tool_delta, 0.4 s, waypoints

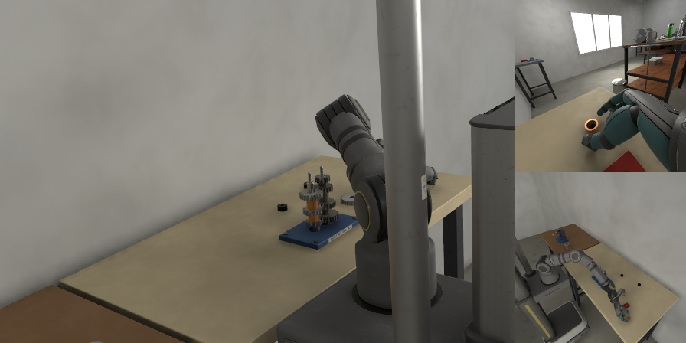R 359 607 1643, 14 61 78, 98 0 -18, 26, tips 13 12 105, 13 65 105, 6 36 62. Base. Camera 624, -3 31 95, 99 11 0

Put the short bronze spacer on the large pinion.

R500500510500500500492t500507499i501492499m499500499 B500500500
